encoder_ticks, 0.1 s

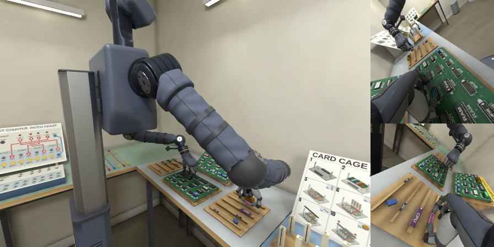R joints 21 43 -36 70 89 -71 -94, 449 -300 27, 0 0 -100, -2 100 0, 18, tips 17 23 107, 17 69 108, 7 44 67, -10 41 60, -21 40 54. L joints 18 26 -47 89 61 -61 -58, 401 57 24, 0 0 -100, -2 100 0, 13, tips 17 -27 107, 17 -67 108, 6 -44 73, -10 -41 65, -21 -38 58. Torso joints 860. Base. Camera -169 -650 506, 60 78 -18, 79 -61 0
2293,2538,1640,2845,3062,1244,983,18,17,23,107,17,69,108,7,44,67,-10,41,60,-21,40,54,2249,2339,1515,3062,2745,1354,1391,13,17,-27,107,17,-67,108,6,-44,73,-10,-41,65,-21,-38,58,860,0,0,2048

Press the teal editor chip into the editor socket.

2294,2537,1639,2842,3062,1244,982,3,17,25,106,17,66,107,7,44,67,-10,41,59,-21,40,54,2252,2338,1515,3062,2745,1352,1393,15,18,-26,106,17,-67,108,6,-44,74,-10,-41,65,-21,-39,59,860,0,0,2048
